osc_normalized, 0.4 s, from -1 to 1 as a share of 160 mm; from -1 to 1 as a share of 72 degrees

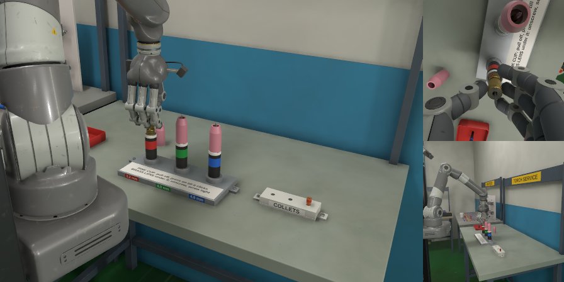R 470 210 150, -1 0 -100, -93 -37 1, 20, tips 0 -21 176, 30 14 178, 0 22 179, -30 15 178. Camera -243 -601 570, 70 58 -41, 65 -76 3

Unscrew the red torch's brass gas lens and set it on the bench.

[-0.006, 0.015, -0.002, 0.000, -0.006, 0.397, 1.00, 0.000, 0.161, -0.093, 0.000, -0.096, -0.041, 0.000, -0.117, -0.055, 0.000, -0.096, -0.036]
